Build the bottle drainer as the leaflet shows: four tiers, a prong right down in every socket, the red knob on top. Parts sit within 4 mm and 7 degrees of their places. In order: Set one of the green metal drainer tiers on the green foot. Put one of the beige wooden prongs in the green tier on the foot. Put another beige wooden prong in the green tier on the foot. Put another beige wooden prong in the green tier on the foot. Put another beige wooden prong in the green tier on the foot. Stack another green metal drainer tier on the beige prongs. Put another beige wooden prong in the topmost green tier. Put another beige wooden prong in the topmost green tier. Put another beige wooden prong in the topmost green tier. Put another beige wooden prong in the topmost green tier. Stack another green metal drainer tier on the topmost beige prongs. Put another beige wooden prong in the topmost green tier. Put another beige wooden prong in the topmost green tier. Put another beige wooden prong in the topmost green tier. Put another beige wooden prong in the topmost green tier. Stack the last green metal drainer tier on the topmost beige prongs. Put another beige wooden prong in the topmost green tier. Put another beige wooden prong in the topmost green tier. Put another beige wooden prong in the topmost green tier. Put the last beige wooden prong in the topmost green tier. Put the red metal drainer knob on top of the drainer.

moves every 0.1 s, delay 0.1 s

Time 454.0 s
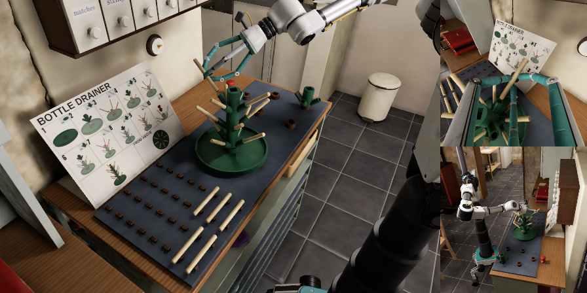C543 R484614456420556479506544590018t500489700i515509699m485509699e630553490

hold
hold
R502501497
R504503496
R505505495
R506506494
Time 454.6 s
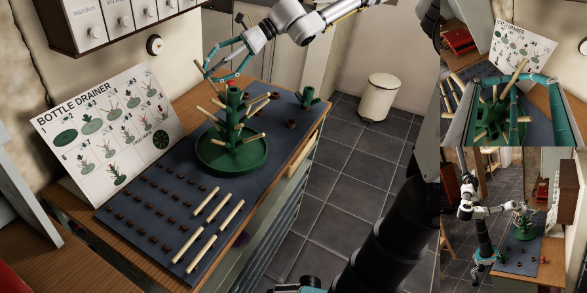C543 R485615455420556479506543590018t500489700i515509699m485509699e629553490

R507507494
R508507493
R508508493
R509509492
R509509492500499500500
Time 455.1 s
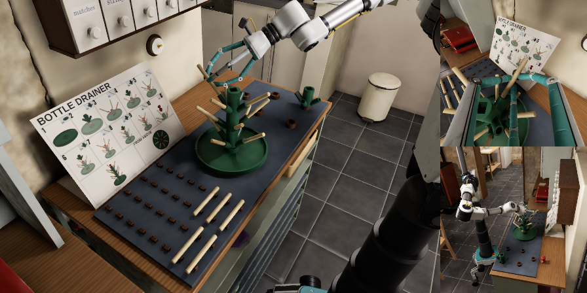C543 R487618453420556479506543590018t500489700i515509699m485509699e631553490

R508509493
R507507494
R506506495
R504503495
R503502496
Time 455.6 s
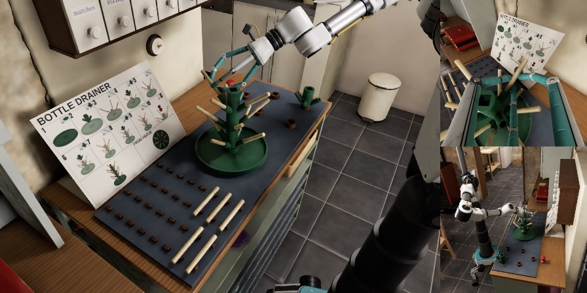C543 R490621452420556478506543590018t500489700i515509699m485509699e632554490

hold
hold
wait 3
Rt500501500i500499500m500500501
R501498498t500501500i500500501m500500501
R501493501t500499500i501500500m499500500
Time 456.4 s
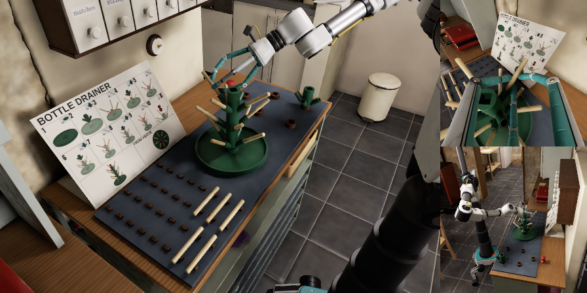C543 R491622451420556478506544590019t500488700i515510699m484510700e632554489

R501486504501500499500t500499499i502500499m498500499
R500479503501497497500t500498499i503501499m497500499
R498476498501494494500t500497500m497501500
R496478485501487489500t500488500i507504500m493504500
R494482469502481484500
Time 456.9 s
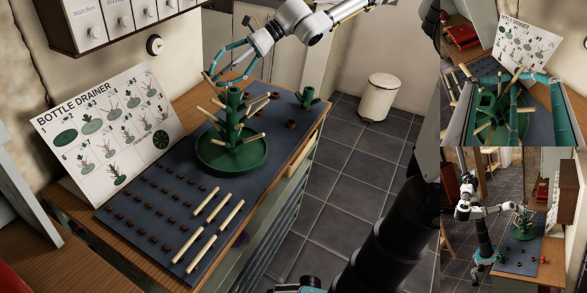C543 R490616453423559476504543590026t500484699i519511699m481511699e634552489

R492482452505476480500t500493500i503502500m497502500
R490478441507473479500i499499500m501500500
R490470435510472479500m502499500
R490463434511472480500e417475499
R491461432514472482500e411467491
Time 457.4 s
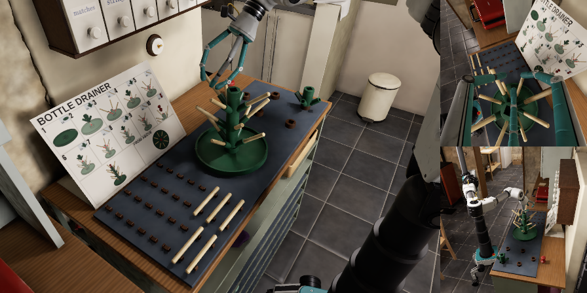C543 R488609432452578460483536592038t500475699i522513699m478513699e612548492

R490464432515472484500e410464483
R491477435516473487500e414467476
R491494439516475489500e421473471
R493518446516476491500
R494538451516477493500
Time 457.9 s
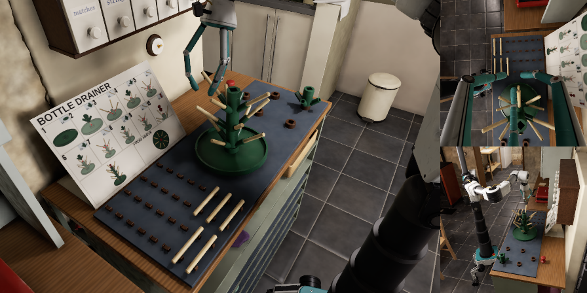C543 R487600407484593467455523586037t500475699i522512699m478513699e576535485

R495556457515478494500
R496568463514480496500
R498575468512482497500e454524470
R499578472511483499500e460527471
R499579475510484500500e464531471
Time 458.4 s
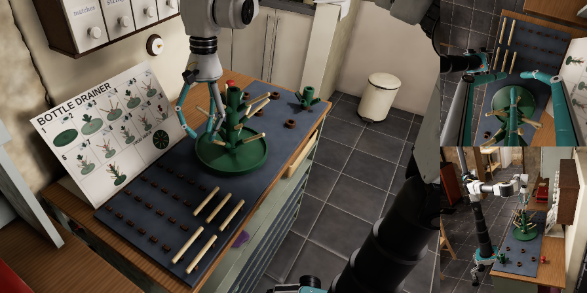C543 R485625392499599484432511573037t500475699i522512699m478513699e550537470

R499579478510486501500e467534471
R500576481509487501500
R500571484508489501500
R501558487505491501500
R501546491504494501500e489524484
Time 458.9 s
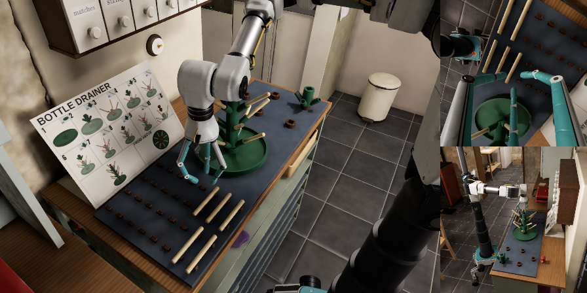C543 R485657385501600498419503559037t500475699i522512699m478513699e536551457

R501531494
R501520496501498501500
R501510498
R501504499
hold
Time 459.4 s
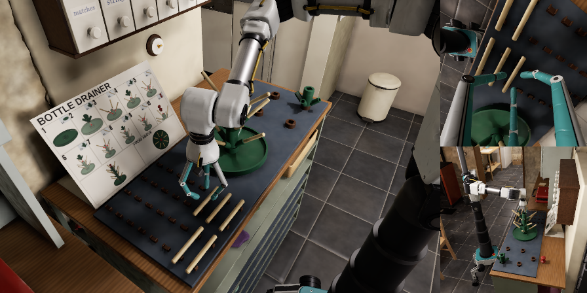C543 R485668383501600500417501555037t500475699i522512699m478513699e532558452

hold
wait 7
R501504500
R500511500
R501517500501500501500
R500519499
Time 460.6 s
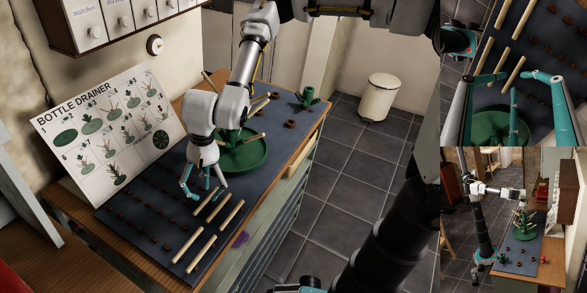C543 R485671384501600500417501555037t500475699i522512699m478513699e533559452

R501515499
R501510499500500500500
hold
hold
R501500498
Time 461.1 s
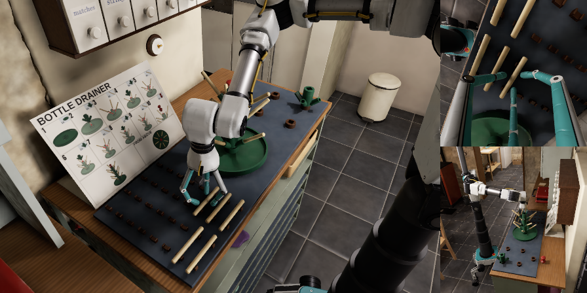C543 R485676384500600500417500555037t500475699i522512699m478513699e532563451

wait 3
Rt500507500i493496500m507496500
Rt500506501
Rt500506501m505497500
Rt500507500
Rt500508499
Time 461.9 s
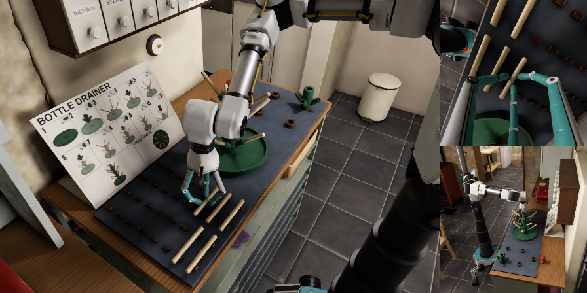C543 R485676384500600500417500555022t500482700i515509699m485509699e532563451

hold
Rt500505499i500500501
Rt500507499i501500501
Rt500509498m500499500
Rt500510497i501499500m500498500
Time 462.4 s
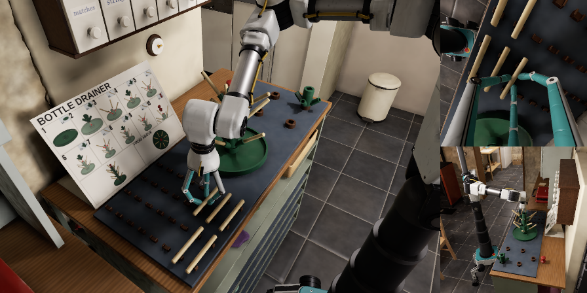C543 R485676383500600500417500555019t500488700i515510700m485510699e532563451

Rt500510497i500498500
Rt500510496i500497499m500496500
Rt500510496i500496499
Ri499495498m500495499
R500495500i499494499m501494499
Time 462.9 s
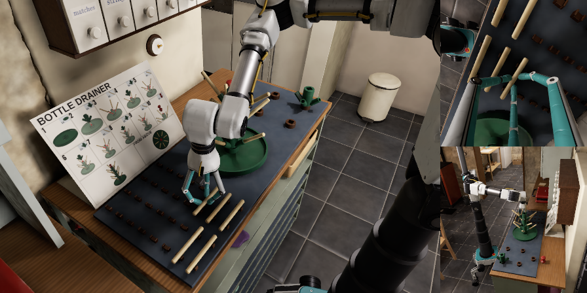C543 R485676383500600500417500555019t500489699i516510700m485510700e532563451

R500487500
R501475502500498501500e503483508
R502463503499495501500
R504450506498490501500
R506438509497487500500
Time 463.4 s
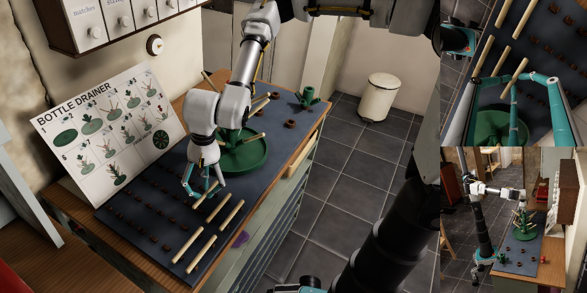C543 R485668384499600500415500553018t500489699i516510700m485510700e533559453

R507428512496483500500e521459527
R508421515495480500500
R509418517495478500500
R509418518494476500500e531462526
R510419519494475499500e531465523
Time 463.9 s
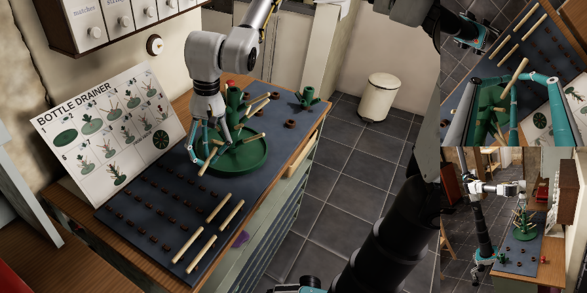C543 R488638390499600493404501529018t500489699i516510700m485510700e542543464

R510419520494474499500e531467520
R510420522494473498500e529472517
R511422523493472497500e526477514
R511425525493470496500e521481510
R512428527493467495500e517483507
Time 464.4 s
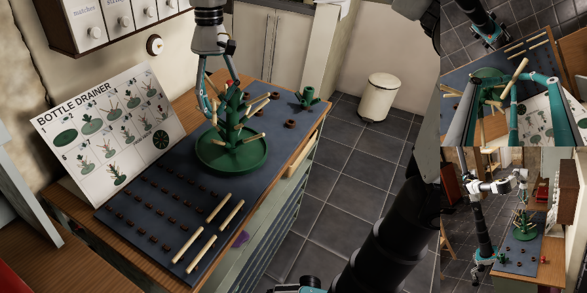C543 R492606399505599484400503491018t500489699i516510700m485510700e554530472

R512435530493465495500e512486504
R514443533493462494500
R515456536493461493500
R516471538494459491500
R516488539495458490500e497501498
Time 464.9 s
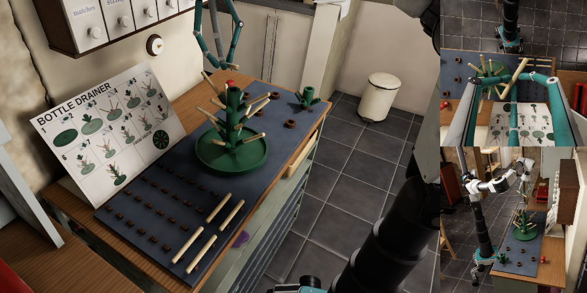C543 R498582413521596481418507443018t500489699i516510700m485510700e560524474

R517503540496458490500e497493496
R517515539496458490500e498486494
R518525538498458490500e498484493
R517532537499458490500e495484491
R517537536500459490500e493485490
